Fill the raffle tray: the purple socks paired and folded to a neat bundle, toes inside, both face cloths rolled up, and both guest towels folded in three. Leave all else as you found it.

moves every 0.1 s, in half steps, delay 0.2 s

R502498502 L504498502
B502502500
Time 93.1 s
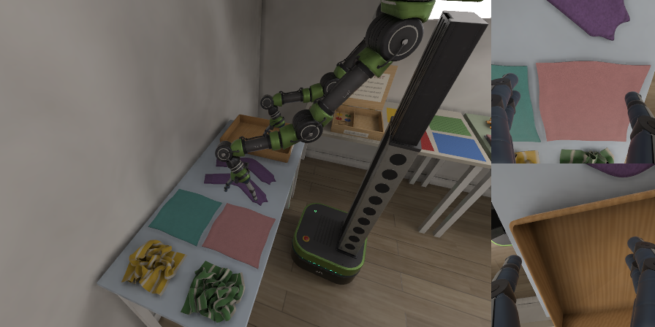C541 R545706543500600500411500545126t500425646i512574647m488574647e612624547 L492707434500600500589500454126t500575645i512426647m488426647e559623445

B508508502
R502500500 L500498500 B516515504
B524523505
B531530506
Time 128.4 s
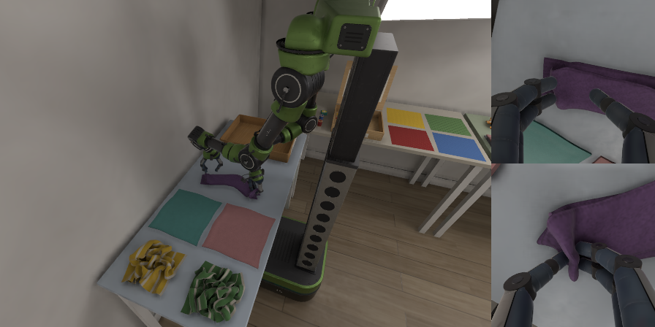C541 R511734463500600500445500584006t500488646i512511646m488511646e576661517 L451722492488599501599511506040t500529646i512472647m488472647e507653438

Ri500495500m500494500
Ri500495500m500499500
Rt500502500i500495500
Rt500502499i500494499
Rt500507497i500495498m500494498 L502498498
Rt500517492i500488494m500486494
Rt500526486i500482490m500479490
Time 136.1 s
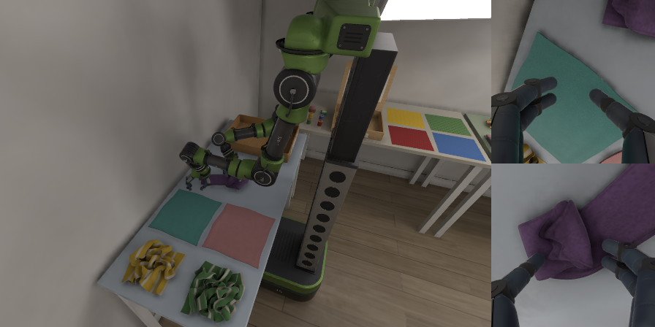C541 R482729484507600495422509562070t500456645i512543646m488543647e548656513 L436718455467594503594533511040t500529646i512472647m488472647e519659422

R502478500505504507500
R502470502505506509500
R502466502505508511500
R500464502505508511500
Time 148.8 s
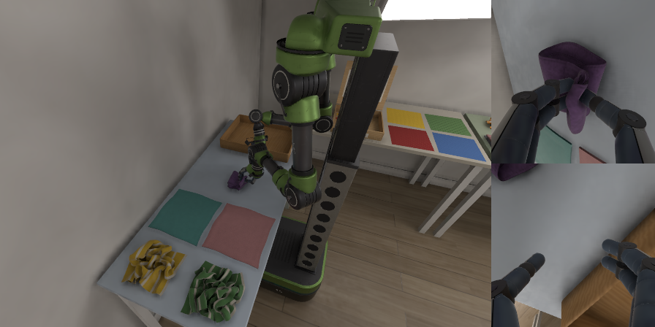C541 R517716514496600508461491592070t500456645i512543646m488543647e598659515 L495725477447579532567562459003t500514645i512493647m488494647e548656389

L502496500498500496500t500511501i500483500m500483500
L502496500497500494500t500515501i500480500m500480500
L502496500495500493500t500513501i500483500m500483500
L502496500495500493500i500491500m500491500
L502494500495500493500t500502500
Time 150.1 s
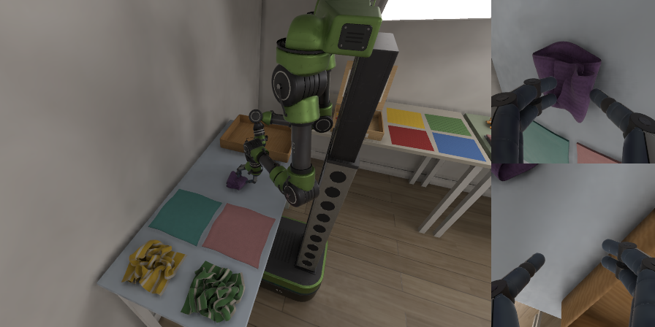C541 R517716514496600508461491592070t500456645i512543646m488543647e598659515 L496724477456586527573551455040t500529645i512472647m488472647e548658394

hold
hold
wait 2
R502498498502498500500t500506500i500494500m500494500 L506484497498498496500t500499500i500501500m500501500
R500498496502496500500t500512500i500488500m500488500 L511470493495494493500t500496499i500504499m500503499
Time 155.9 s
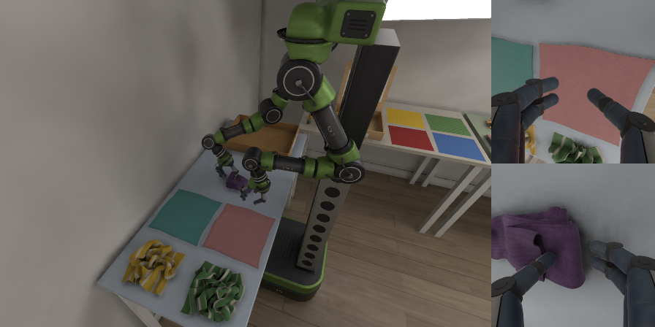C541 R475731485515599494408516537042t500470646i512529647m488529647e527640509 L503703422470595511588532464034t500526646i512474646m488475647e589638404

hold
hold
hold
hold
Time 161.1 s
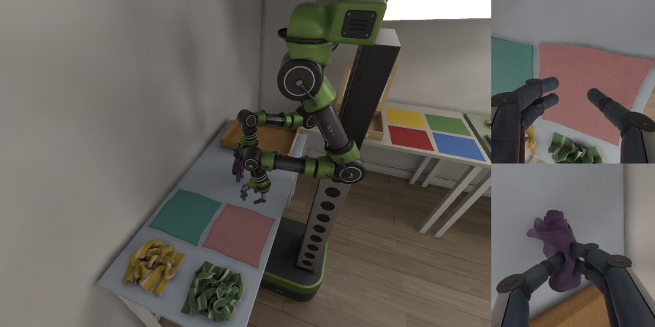C541 R490694487454587516423452542003t500483644i512503646m488503646e579655519 L504703422470595511587532464034t500526646i512474646m488475647e589638404

hold
hold
hold
hold
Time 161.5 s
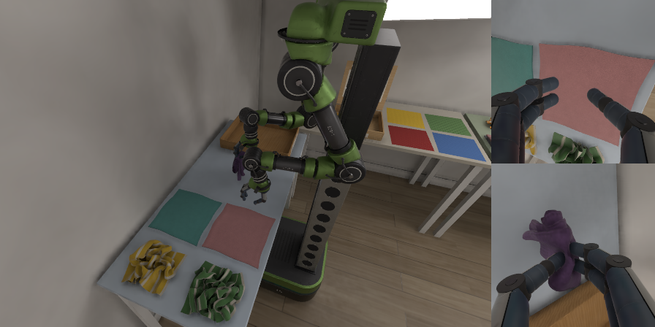C541 R490693488453587517424451542003t500483644i512503646m488503646e580655519 L503703422470595511588532464034t500526646i512474646m488475647e589638404

hold
hold
hold
hold
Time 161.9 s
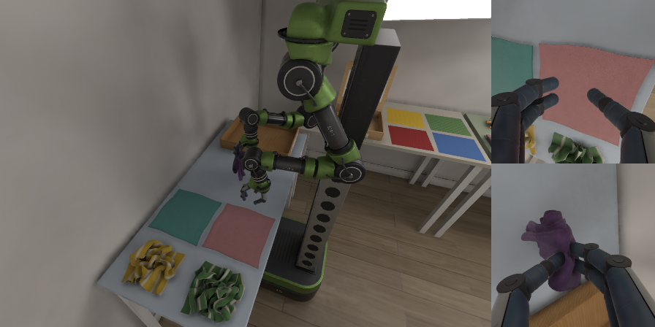C541 R490693488453587517424451542003t500483644i512503646m488503646e580655519 L503703422470595511587532464034t500526646i512474646m488475647e589638404

hold
hold
hold
hold
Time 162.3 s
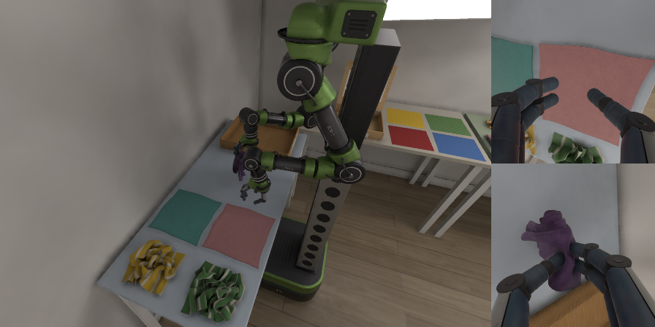C541 R490693488453587517424451542003t500483644i512503646m488503646e580655519 L503703422470595511588532464034t500526646i512474646m488475647e589638404

hold
hold
hold
hold
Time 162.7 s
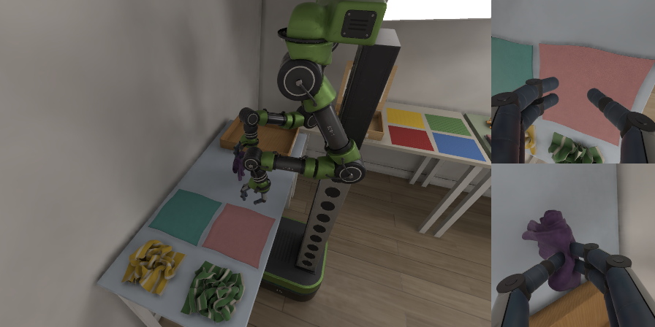C541 R490693488453587517424451542003t500483644i512503646m488503646e580655519 L503703422470595511588532464034t500526646i512474646m488475647e589638404

hold
R500498504
R504492518500500504500
R508482535503502508500
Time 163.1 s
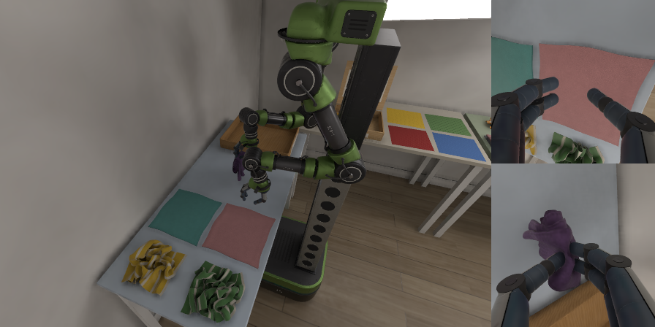C541 R490693488453587517424451542003t500483644i512503646m488503646e580655519 L503703422470595511587532464034t500526646i512474646m488475647e589638404

R513470561505502511500
R515460583508504515500
R517458597510504517500
R518462603512504515500
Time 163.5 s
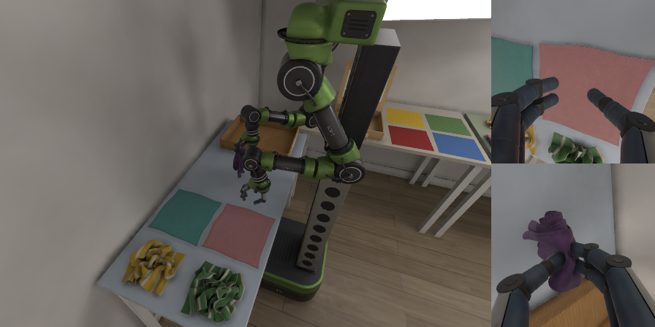C541 R491689495449584519426447541003t500483644i512503646m488503646e586654521 L503703422470595511588532464034t500526646i512474646m488475647e589638404

R518470605513502511500
R518480607513502507500
R516488609511502505500
R517494611508500503500
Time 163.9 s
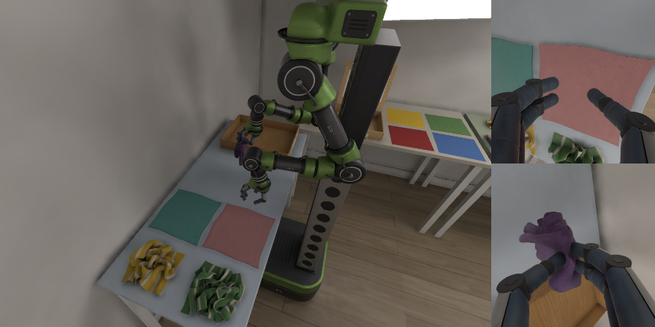C541 R494683512443579524431439539003t500483644i512503646m488503646e595653521 L504703422470595511587532464034t500526646i512474646m488475647e589638404

R517498615508500501500
R517500617
R516500619506500499500
R516500621
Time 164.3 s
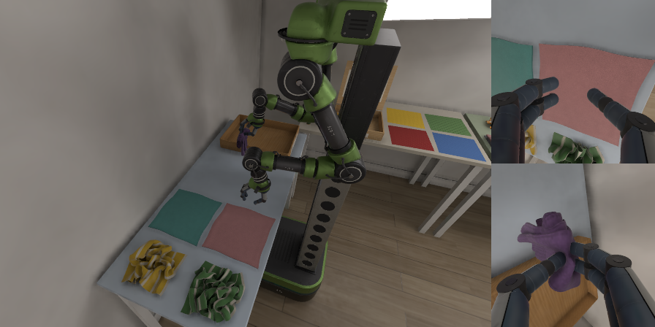C541 R496682531442577527432436536003t500483644i512503646m488503646e599652515 L504703422470595511587532464034t500526646i512474646m488475647e589638404

R516500623504498500500
R516500623504498502500
R516500621
R515500617502500502500
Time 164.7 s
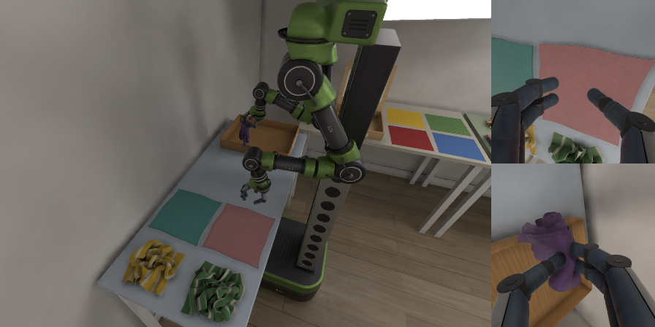C541 R499682552442576528432435534003t500483644i512503646m488503646e595653509 L504703422470595511587532464034t500526646i512474646m488475647e589638404

R513500615502500504500
R513500613504500504500
R515502613504498502500
R517502615502498498500
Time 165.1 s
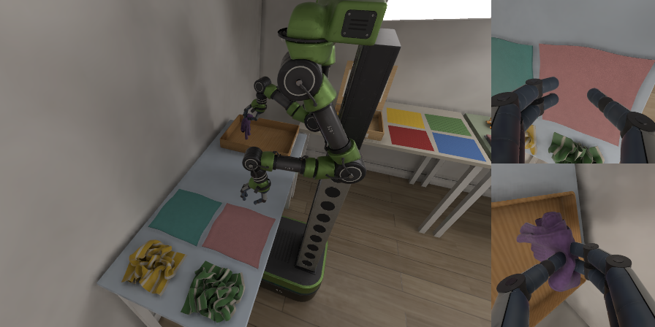C541 R502682572440575528433434533003t500483644i512503646m488503646e586654510 L503703422470595511587532464034t500526646i512474646m488475647e589638404

R517506617500498496500
R517510617499498494500
R517514613499498494500
R516518605499498494500
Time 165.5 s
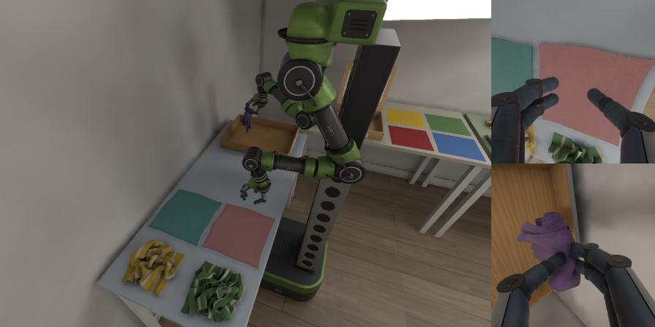C541 R505683592440575527432434532003t500483644i512503646m488503646e576655519 L503703422470595511587532464034t500526646i512474646m488475647e589638404

R512520589497498494500
R506522572497498494500
R498526551497498490500
R494532535497498488500
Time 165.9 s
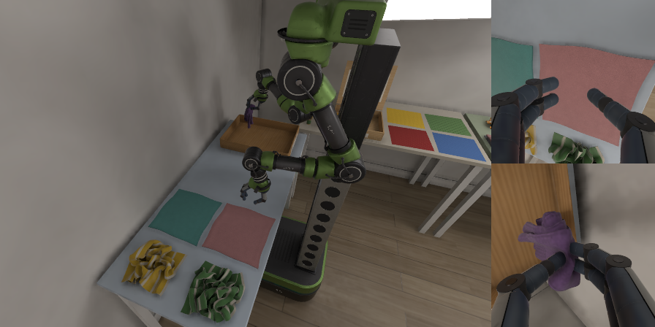C541 R507687609442578525429437532003t500483644i512503646m488503646e570654530 L503703422470595511587532464034t500526646i512474646m488475647e589638404

R488542521496498484500
R488550515494496485500
R485550512494496483500
R483546510494496485500
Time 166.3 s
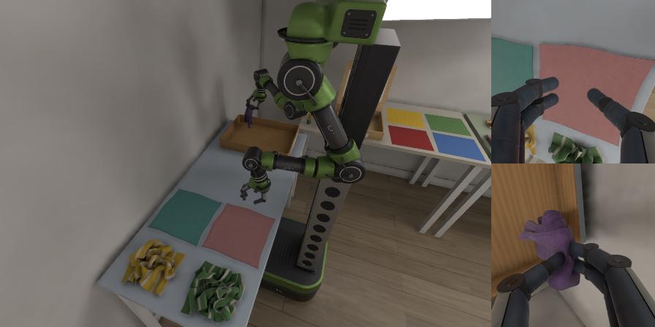C541 R506693615447582522424443532003t500483644i512503646m488503646e565652537 L503703422470595511587532464034t500526646i512474646m488475647e589638404

R481538508494498487500
R477532509497500488500
R475528507497500488500
R473524507497500488500
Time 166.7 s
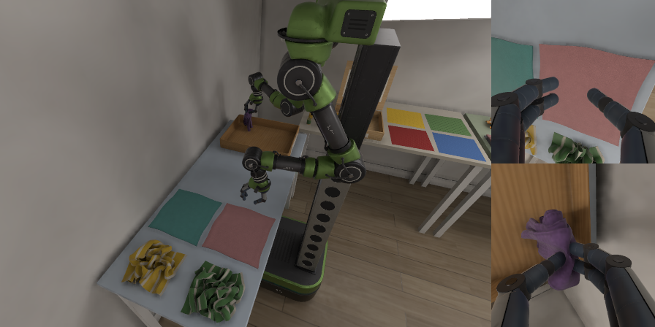C541 R503701617454587518419451533003t500483644i512503646m488503646e561650542 L503703422470595511587532464034t500526646i512474646m488475647e589638404

R475522509497500490500
R475522509497500490500
R475522509497500490500
R475520509497500490500m500492497
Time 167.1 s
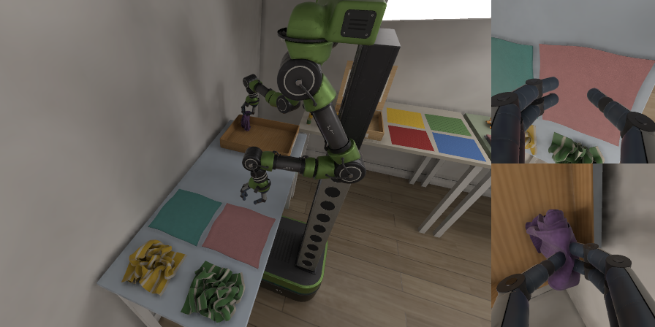C541 R498706619460590516416457534003t500483644i512503646m488503646e556647547 L503703422470595511587532464034t500526646i512474646m488475647e589638404

R477520509497500492500
R477518507497500492500
R482514504497500494500
R486510504497500494500m500492496
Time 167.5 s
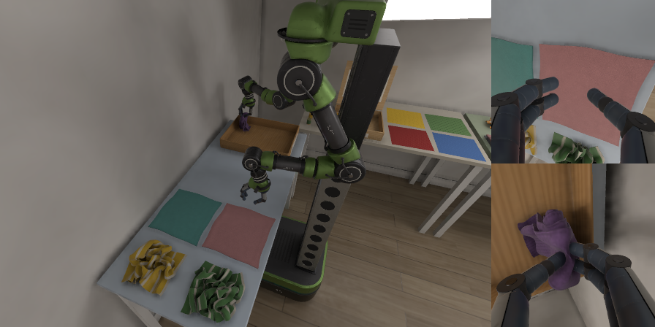C541 R494710621465593514414463534002t500483644i512503646m488503647e550644552 L503703422470595511588532464034t500526646i512474646m488475647e589638404

hold
hold
R500498498
hold
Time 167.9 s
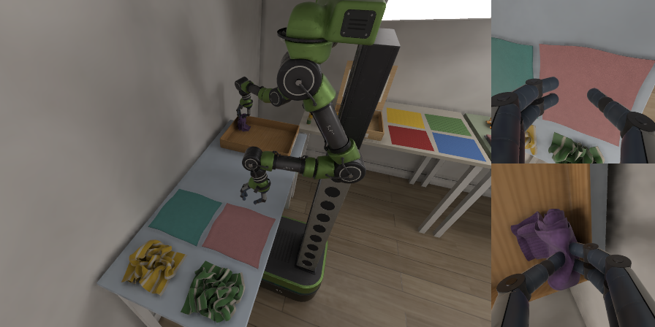C541 R492712622468594512413466535002t500483644i512503646m488502646e548642554 L503703422470595511588532464034t500526646i512474646m488475647e589638404

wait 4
R502496496
hold
hold
hold
R508500497502500504500
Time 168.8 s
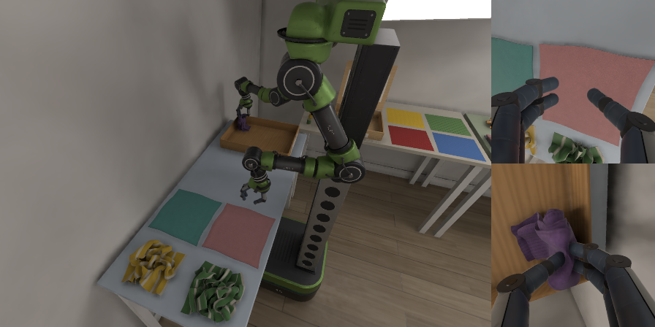C541 R492712621468594512413466535002t500483644i512503646m488502646e548642554 L503703422470595511587532464034t500526646i512474646m488475647e589638404

R513504494503500508500
R523510491506500513500
R531514486508500517500
R535518486508500521500
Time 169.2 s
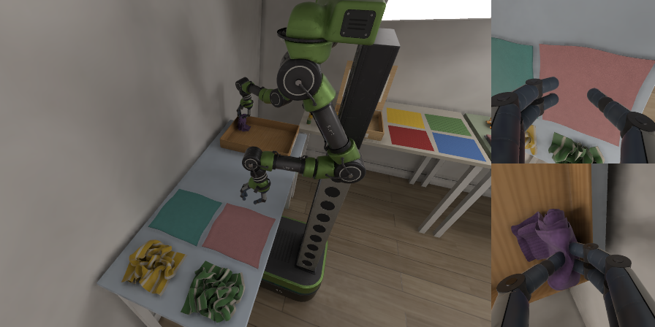C541 R493713621465593514414462534002t500483644i512503646m488502646e551644552 L503703422470595511588532464034t500526646i512474646m488475647e589638404

R533520486508500521500
R531522486508500519500
R531524486508500519500
R529524487508500519500
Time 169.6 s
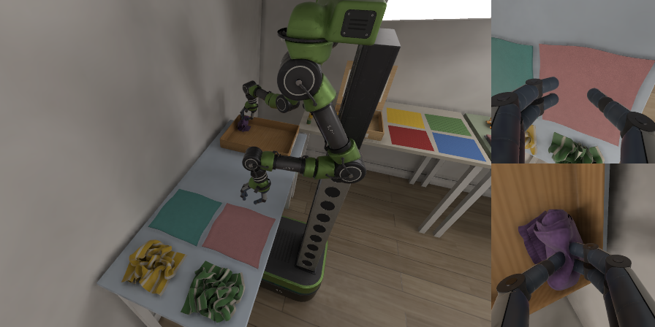C541 R498716619454587518419451532002t500483644i512503646m488502646e559649544 L503703422470595511587532464034t500526646i512474646m488475647e589638404

R529526489508500519500
R525528489508500517500
R523530489506500515500
R519532490506500513500
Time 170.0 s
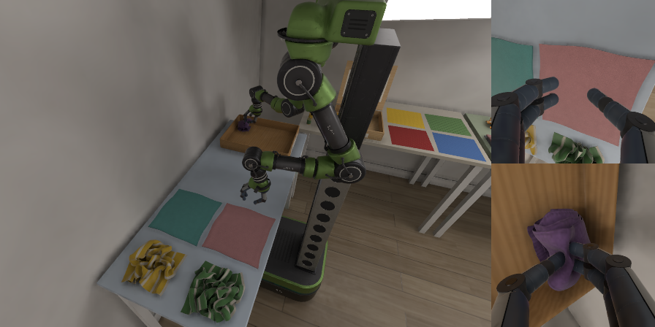C541 R503721617445581522425441530002t500483644i512503646m488502646e565652538 L503703422470595511588532464034t500526646i512474646m488475647e589638404

R517532492505500511500
R515530494505500509500
R511522495503500508500
hold
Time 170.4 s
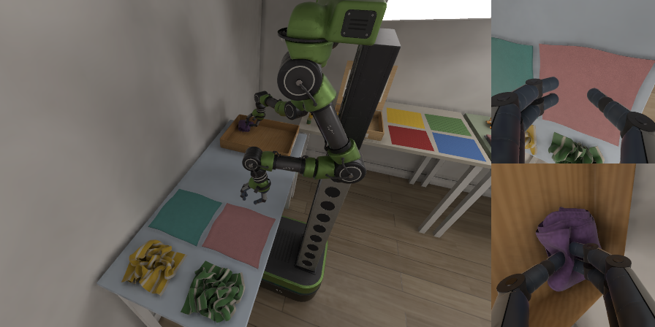C541 R505726616439576524430435528002t500483644i512503646m488502646e568653534 L503703422470595511587532464034t500526646i512474646m488475647e589638404

R504506498
hold
hold
R500500498
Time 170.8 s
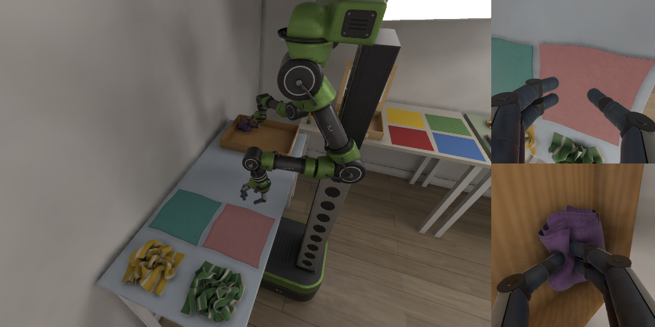C541 R506728616438574525431433527002t500483644i512503646m488502646e569653534 L503703422470595511587532464034t500526646i512474646m488475647e589638404

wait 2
Ri500493496
Rt500504499i500501499m500501499
Rt500496500i500514500m500514500
Rt500490501i500520500m500519500
R500498500t500489501i500520500m500521500
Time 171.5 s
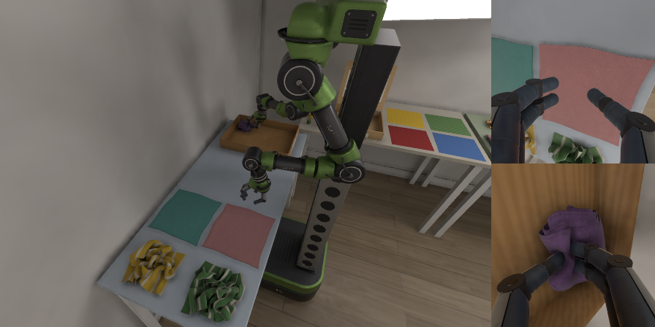C541 R506728616438574525431433527006t500483644i512507646m488507646e569653534 L503703422470595511587532464034t500526646i512474646m488475647e589638404

Rt500492501m500513500
Rt500497500i500506500m500506500
hold
R500498498
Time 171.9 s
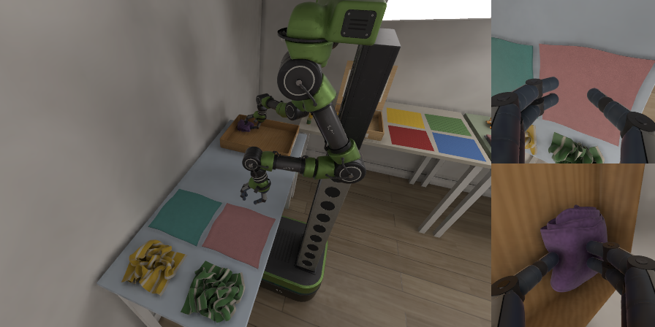C541 R506728616438574525431433527036t500473645i512526646m488525646e568653534 L503703422470595511587532464034t500526646i512474646m488475647e589638404

Rm500499500
R498496498t500504500i500497500m500497500
Rt500507498i500495499m500494498
R498494500t500508498i500494499m500494499
R498494500t500505499
R498494500t500501500i500499500m500499500
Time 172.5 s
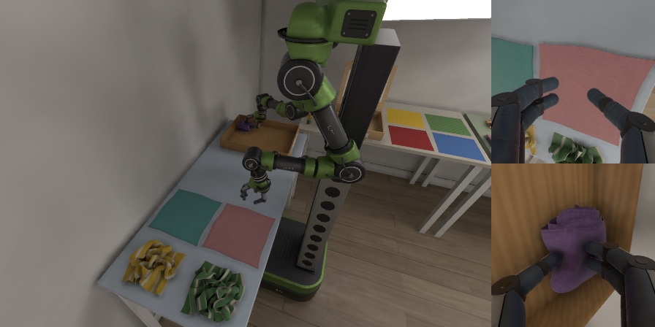C541 R506728616438574525431433527025t500479644i512522645m488521645e568653534 L503703422470595511587532464034t500526646i512474646m488475647e589638404

Rt500499501
R500496498m500501501
Rt500498501i500501501
R500498498
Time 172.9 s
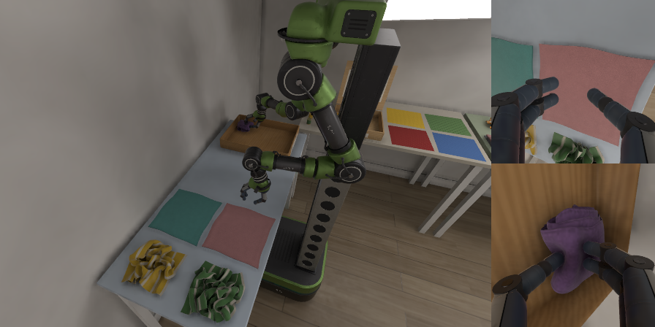C541 R505727616438574525431433527024t500479644i512521645m488520646e568653534 L503703422470595511587532464034t500526646i512474646m488475647e589638404

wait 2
R504498498
R510498497
R515498494
R521498492
R527496489
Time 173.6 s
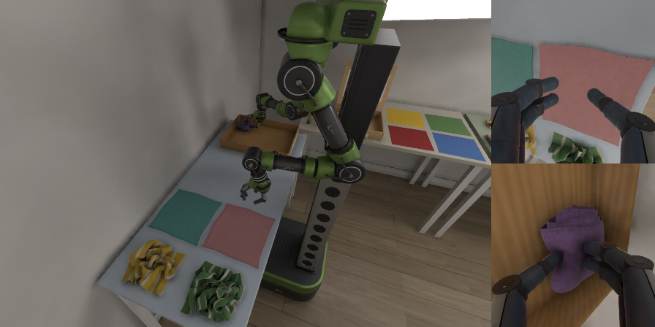C541 R506727616438574525431433527025t500478645i512522646m488520646e569653533 L503703422470595511588532464034t500526646i512474646m488475647e589638404

R531494488t500495501i500504500m500505500
R533492486
R534490484500500498500
R536482482497500494500
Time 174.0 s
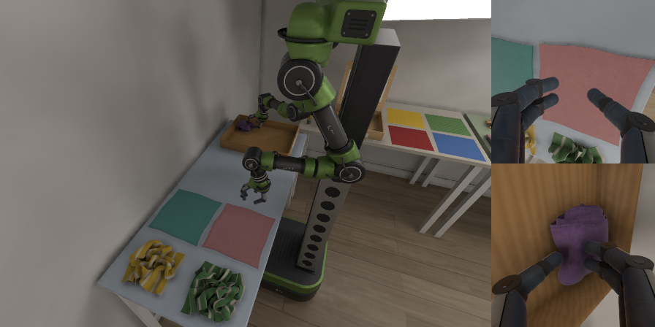C541 R511726614438574525431433527030t500476645i512523646m488522646e571654530 L503703422470595511587532464034t500526646i512474646m488475647e589638404

R536472480497500490500
R530456478494500485500
R524446477492500481500
R516444478492500481500
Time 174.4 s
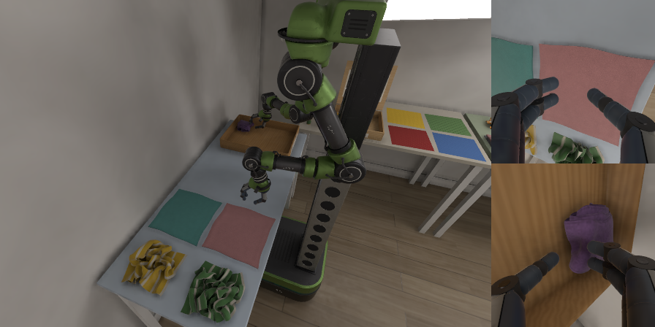C541 R517723611441577524428436528035t500474646i512526646m488525646e573654526 L503703422470595511587532464034t500526646i512474646m488475647e589638404

R508452483494500483500
R503468488
hold
hold
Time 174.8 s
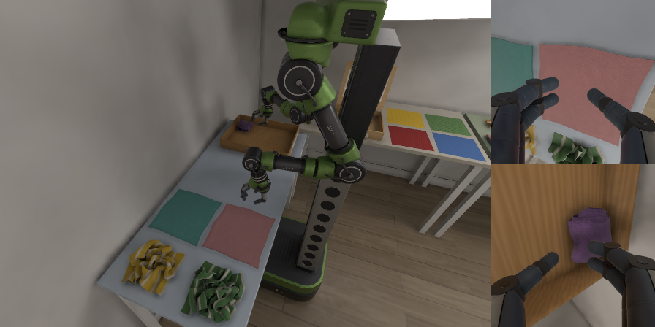C541 R519715608449584520422445531035t500474646i512526646m488525646e573654525 L503703422470595511587532464034t500526646i512474646m488475647e589638404

hold
hold
R502494500 L502496500
R502480500e500482502 L502482500e498484500
R500462500e500464502 L502464498e498466502
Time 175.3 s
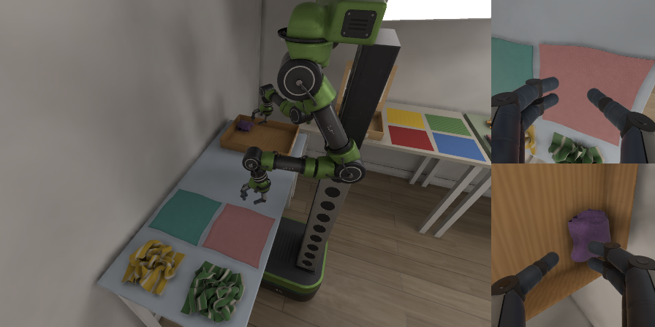C541 R519713607450584520421447531035t500474646i512526646m488525646e573654525 L504703422470595511587532464034t500526646i512474646m488475647e589638404

R500448498e500450502 L500450498e498452502
R500446498e500446500 L500448498e498448502
R502454498e500448500 L500454500e498450500
R502468498e500464502 L502470500e498466500
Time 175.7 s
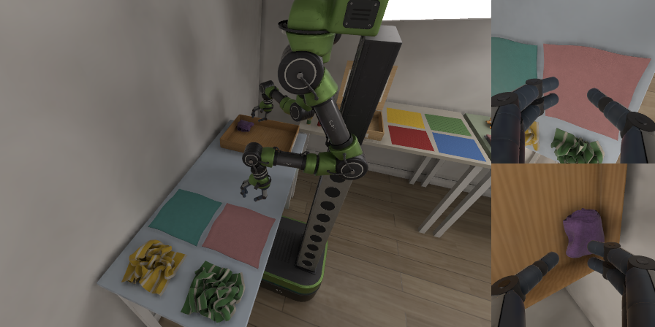C541 R519706608450584520421446531035t500474646i512526646m488525646e573647525 L504696422470595511588532464034t500526646i512474646m488475647e589631404

hold
hold
R500498500 L500498498
L500498498
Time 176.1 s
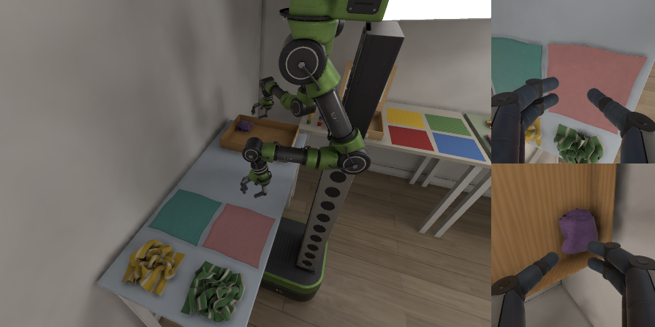C541 R519702607450585520421447531035t500474646i512526646m488525646e573643525 L504692422470595511588532464034t500526646i512474646m488475647e589626404

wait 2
B499502500
B493509500
B484520501
B475532501
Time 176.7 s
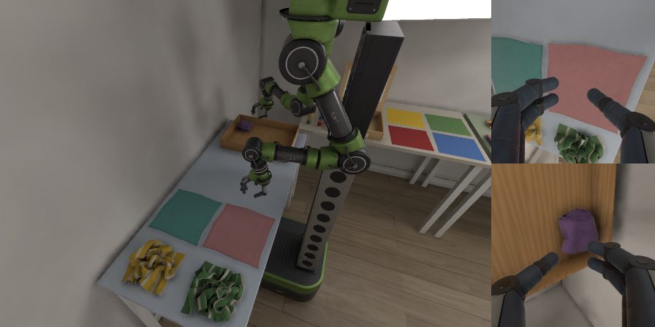C541 R520703607450585520421447531035t500474646i512526646m488525646e574643524 L504692421470595511588532464034t500526646i512474646m488475647e589627402

B469539501
B467542501
B469539501
B475531501
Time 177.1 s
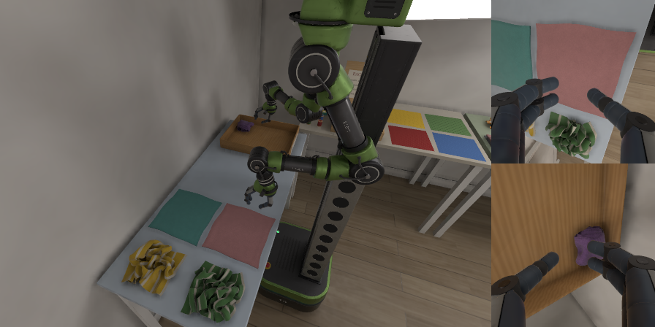C541 R525702585450584520421446531035t500474646i512526646m488525646e580643504 L510692400470595511588532464034t500526646i512474646m488475647e596626384

B484519501
B494507500
L496498515498500498500
hold
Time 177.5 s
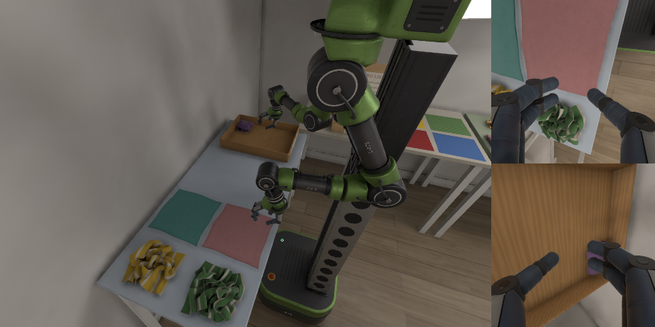C541 R529701573450584520421446530035t500474646i512526646m488525646e583643493 L514692387469595512588533465034t500526646i512474646m488475647e599627370

hold
R503496490500500500500
R503492490
hold
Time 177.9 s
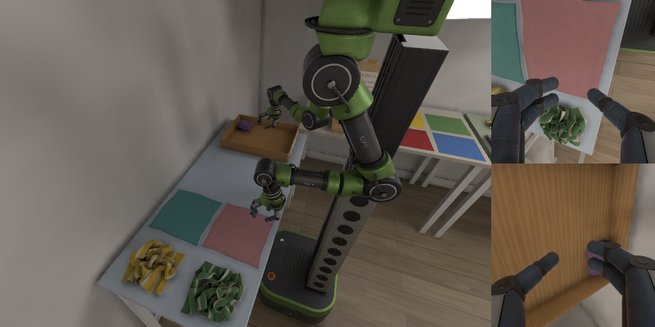C541 R528703576450585520421447531035t500474646i512526646m488525646e583643493 L513692390470595510588531464034t500526646i512474646m488475647e599627372

hold
hold
R500502500t500499500i500501500m500501500
R498500480500500498500t500497500i500502500m500503500 L496508502t500503499i500498500m500497499
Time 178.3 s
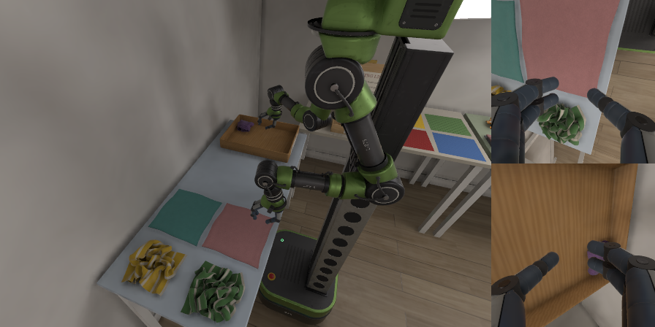C541 R528702574450584520421446531035t500474646i512526646m488525646e583643493 L514692389470595511588532464034t500526646i512474646m488475647e599627372

R495498454500500496500i500502500 L494518501
R489498421497500492500 L488530499500500496500t500502500m500498500
R484498395497500490500 L484540500499500494500
R482500381495500491500 L480546500497500492500
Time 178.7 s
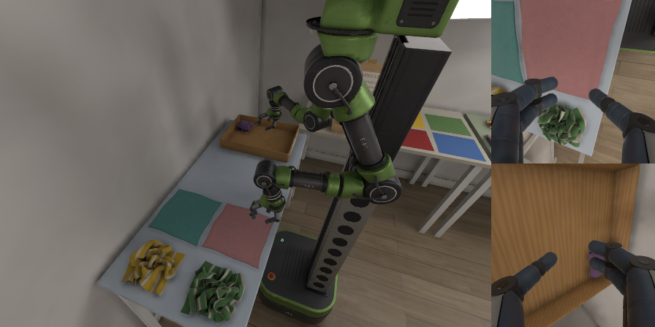C541 R528702569452586519420448531040t500471646i512527646m488528646e584643489 L512694389471595511588531464039t500529645i512473646m488472646e597628372

R484500377495500491500 L480546502497500492500
R486502377495500489500 L482544502497500492500
R488502377495500489500 L484542500497500492500
R490502376495500489500 L486538498497500492500
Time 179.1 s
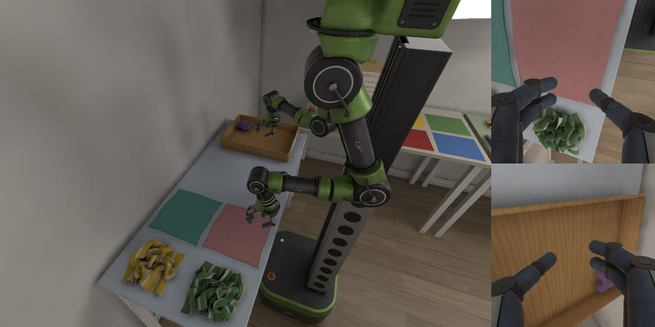C541 R524702548458589517417455533040t500471646i512528646m488528646e591643480 L509702390475596509589527464039t500529646i512472646m488472647e591632373

R490504376495500491500 L488536497497500492500
R490504376495500491500 L488532497499500492500
R492504376495500493500 L489530495499500494500
R494506376495500494500 L493526493497500494500
